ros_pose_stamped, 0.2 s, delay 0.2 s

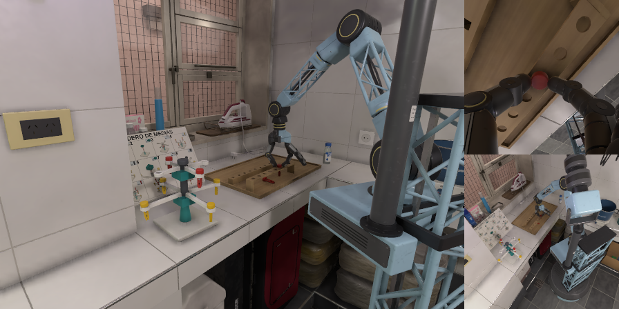R 679 37 89, -3 -5 -100, -52 -85 6, 21, tips 0 -26 176, 30 119 162, 0 18 176, -30 118 162. Base. Camera -460 728 503, 90 -34 -27, -35 -94 1
pose: {position: {x: 0.6790, y: 0.0369, z: 0.0893}, orientation: {x: 0.963, y: -0.269, z: -0.008, w: 0.031}}
gripper: {position: 0.0207}
thumb: {thumb_x: 0.0000, thumb_y: -0.0259, thumb_z: 0.1761}
index: {index_x: 0.0303, index_y: 0.1193, index_z: 0.1616}
middle: {middle_x: 0.0000, middle_y: 0.0180, middle_z: 0.1762}
ring: {ring_x: -0.0303, ring_y: 0.1182, ring_z: 0.1621}
base: {forward: 0.0000, left: 0.0000, turn_left: 0.000}

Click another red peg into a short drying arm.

pose: {position: {x: 0.6773, y: 0.0360, z: 0.1299}, orientation: {x: 0.963, y: -0.269, z: -0.009, w: 0.032}}
gripper: {position: 0.0039}
thumb: {thumb_x: 0.0000, thumb_y: -0.0133, thumb_z: 0.1719}
index: {index_x: 0.0303, index_y: 0.1135, index_z: 0.1656}
middle: {middle_x: 0.0000, middle_y: 0.0044, middle_z: 0.1716}
ring: {ring_x: -0.0303, ring_y: 0.1073, ring_z: 0.1703}
